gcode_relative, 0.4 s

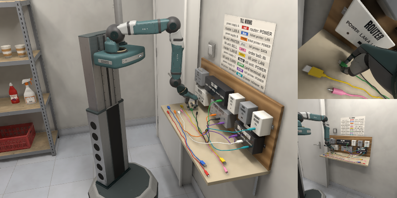R 438 290 895, 0 1 -100, 82 57 1, 6, tips 15 32 124, 15 63 126, 6 44 74. Base. Camera 1098 -1096 1664, -54 73 -41, 81 58 -3

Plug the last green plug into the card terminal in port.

G91 G1 X0.0 Y0.0 Z0.0 A0.0 B0.0 C0.0 S0.0
M100 (thumb) 0.1 2.4 0.0
M100 (index) 0.5 -3.0 -0.1
M100 (middle) 0.1 0.0 -2.6
